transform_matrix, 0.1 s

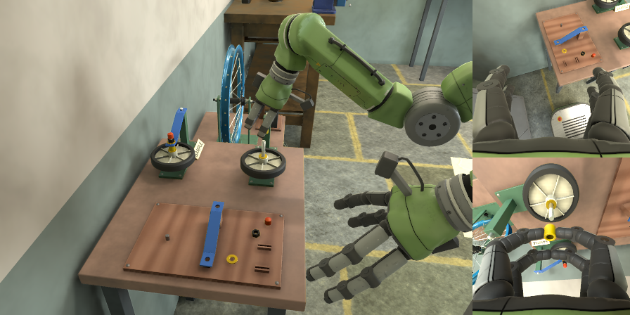R 502 -267 900, 36 -7 -93, 18 98 0, 11, tips 18 -15 130, 18 13 131, -18 6 127, -18 -7 127. L 341 134 957, 69 -17 -70, -28 -96 -5, 126, tips 18 74 147, 18 -74 147, -18 -74 147, -18 74 147. Base. Camera 420 490 1333, 14 -82 -56, -99 -17 -1
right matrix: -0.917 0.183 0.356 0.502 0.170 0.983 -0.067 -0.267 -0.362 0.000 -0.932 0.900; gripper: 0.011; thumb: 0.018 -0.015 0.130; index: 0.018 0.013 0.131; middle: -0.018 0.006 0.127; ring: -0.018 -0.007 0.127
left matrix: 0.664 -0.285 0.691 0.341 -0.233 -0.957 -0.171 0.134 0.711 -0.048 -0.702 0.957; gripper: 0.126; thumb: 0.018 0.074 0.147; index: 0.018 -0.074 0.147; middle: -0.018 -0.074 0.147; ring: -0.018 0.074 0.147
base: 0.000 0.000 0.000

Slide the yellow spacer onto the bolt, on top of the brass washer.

right matrix: -0.916 0.183 0.356 0.502 0.170 0.983 -0.067 -0.267 -0.362 -0.001 -0.932 0.896; gripper: 0.000; thumb: 0.018 -0.008 0.127; index: 0.018 0.001 0.125; middle: -0.018 0.002 0.125; ring: -0.018 -0.003 0.125
left matrix: 0.663 -0.285 0.692 0.341 -0.233 -0.957 -0.170 0.133 0.711 -0.049 -0.701 0.957
